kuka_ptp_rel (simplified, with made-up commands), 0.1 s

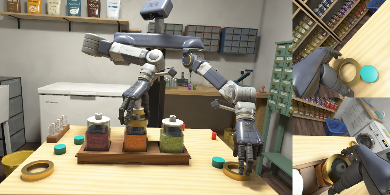R joints 18 97 -101 80 64 -91 109, 580 -121 972, 0 1 -100, 70 -71 0, 96, tips 16 -13 123, 24 105 125, 6 106 126, -10 40 61, -22 39 56. L joints 31 62 -62 55 51 -57 0, 686 226 863, 0 0 -100, -97 25 0, 96, tips 15 12 123, 24 -106 124, 6 -106 125, -10 -40 66, -21 -40 59. Torso joints 571. Base. Camera 1277 -132 1187, -98 6 -19, 5 100 5

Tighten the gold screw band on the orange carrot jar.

R: PTP_REL {A1 3.99, A2 0.03, A3 0.14, A4 3.14, A5 -0.85, A6 7.15, A7 -9.35}
R: SET_ring({ring_x 0.1, ring_y -0.2, ring_z 1.5})
L: PTP_REL {A1 -0.01, A2 -0.07, A3 -0.01, A4 -0.08, A5 -0.01, A6 0.11, A7 -0.06}
SET_torso({t1 0.8})
